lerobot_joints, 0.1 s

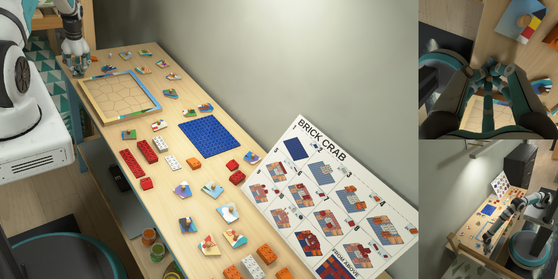R joints -63 70 61 0 49 97, 368 598 24, 0 -2 -100, 83 -56 1, 9, tips 0 -14 146, 18 -6 146, 8 10 147, -6 8 147, -14 -5 147. Torso joints 715. Base. Camera 66 -612 792, 50 55 -67, 82 -55 16
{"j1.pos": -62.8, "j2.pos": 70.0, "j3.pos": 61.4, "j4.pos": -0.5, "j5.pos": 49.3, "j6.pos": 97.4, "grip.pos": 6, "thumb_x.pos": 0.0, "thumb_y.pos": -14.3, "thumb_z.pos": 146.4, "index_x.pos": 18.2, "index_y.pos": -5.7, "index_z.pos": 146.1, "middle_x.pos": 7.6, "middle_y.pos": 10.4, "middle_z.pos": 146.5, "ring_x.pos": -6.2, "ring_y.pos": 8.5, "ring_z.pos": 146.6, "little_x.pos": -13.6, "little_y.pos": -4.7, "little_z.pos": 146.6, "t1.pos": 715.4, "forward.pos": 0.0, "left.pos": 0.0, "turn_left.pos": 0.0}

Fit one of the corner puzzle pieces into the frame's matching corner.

{"j1.pos": -62.8, "j2.pos": 70.7, "j3.pos": 61.2, "j4.pos": -0.5, "j5.pos": 49.2, "j6.pos": 97.4, "grip.pos": 5, "thumb_x.pos": 0.0, "thumb_y.pos": -16.9, "thumb_z.pos": 146.1, "index_x.pos": 18.5, "index_y.pos": -5.8, "index_z.pos": 146.1, "middle_x.pos": 8.7, "middle_y.pos": 11.9, "middle_z.pos": 146.3, "ring_x.pos": -3.2, "ring_y.pos": 3.5, "ring_z.pos": 147.6, "little_x.pos": -8.6, "little_y.pos": -2.6, "little_z.pos": 146.6, "t1.pos": 714.8, "forward.pos": 0.0, "left.pos": 0.0, "turn_left.pos": 0.0}
